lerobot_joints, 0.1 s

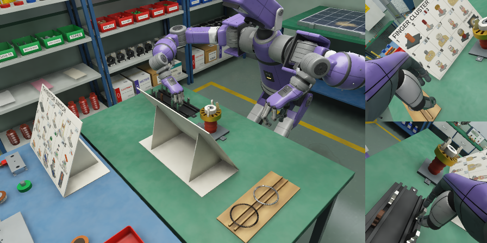R joints 117 66 -91 102 119 -65 -63, 466 -219 63, 0 0 -100, 0 100 0, 11, tips 15 28 124, 15 66 126, 7 44 75, -10 40 66. L joints 150 89 -97 124 94 -69 12, 439 305 204, 1 0 -100, -90 43 -1, 33, tips 15 -22 124, 24 -71 125, 6 -71 125, -10 -40 66. Torso joints 337. Base. Camera 1175 740 794, -49 -65 -58, -76 64 -7
{"right_j1.pos": 116.9, "right_j2.pos": 66.5, "right_j3.pos": -90.5, "right_j4.pos": 102.1, "right_j5.pos": 119.0, "right_j6.pos": -65.2, "right_j7.pos": -62.9, "right_grip.pos": 12, "right_thumb_x.pos": 15.2, "right_thumb_y.pos": 28.3, "right_thumb_z.pos": 124.5, "right_index_x.pos": 15.3, "right_index_y.pos": 65.6, "right_index_z.pos": 125.9, "right_middle_x.pos": 6.5, "right_middle_y.pos": 43.9, "right_middle_z.pos": 74.6, "right_ring_x.pos": -10.0, "right_ring_y.pos": 40.0, "right_ring_z.pos": 65.8, "left_j1.pos": 149.7, "left_j2.pos": 89.3, "left_j3.pos": -97.3, "left_j4.pos": 124.2, "left_j5.pos": 94.3, "left_j6.pos": -69.5, "left_j7.pos": 11.6, "left_grip.pos": 35, "left_thumb_x.pos": 15.1, "left_thumb_y.pos": -22.4, "left_thumb_z.pos": 124.2, "left_index_x.pos": 23.9, "left_index_y.pos": -70.8, "left_index_z.pos": 125.5, "left_middle_x.pos": 5.8, "left_middle_y.pos": -71.1, "left_middle_z.pos": 124.8, "left_ring_x.pos": -10.2, "left_ring_y.pos": -39.8, "left_ring_z.pos": 66.1, "t1.pos": 337.3, "forward.pos": 0.0, "left.pos": 0.0, "turn_left.pos": 0.0}

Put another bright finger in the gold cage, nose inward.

{"right_j1.pos": 116.7, "right_j2.pos": 66.3, "right_j3.pos": -90.5, "right_j4.pos": 102.1, "right_j5.pos": 118.9, "right_j6.pos": -65.0, "right_j7.pos": -62.8, "right_grip.pos": 3, "right_thumb_x.pos": 15.2, "right_thumb_y.pos": 32.7, "right_thumb_z.pos": 124.5, "right_index_x.pos": 15.8, "right_index_y.pos": 58.3, "right_index_z.pos": 126.0, "right_middle_x.pos": 6.5, "right_middle_y.pos": 44.0, "right_middle_z.pos": 74.8, "right_ring_x.pos": -10.0, "right_ring_y.pos": 40.0, "right_ring_z.pos": 65.3, "left_j1.pos": 149.7, "left_j2.pos": 89.3, "left_j3.pos": -97.3, "left_j4.pos": 124.2, "left_j5.pos": 94.3, "left_j6.pos": -69.5, "left_j7.pos": 11.6, "left_grip.pos": 35, "left_thumb_x.pos": 15.0, "left_thumb_y.pos": -22.5, "left_thumb_z.pos": 124.2, "left_index_x.pos": 23.9, "left_index_y.pos": -71.3, "left_index_z.pos": 125.5, "left_middle_x.pos": 5.9, "left_middle_y.pos": -71.5, "left_middle_z.pos": 124.9, "left_ring_x.pos": -10.3, "left_ring_y.pos": -39.8, "left_ring_z.pos": 66.2, "t1.pos": 337.3, "forward.pos": 0.1, "left.pos": 0.0, "turn_left.pos": 0.0}
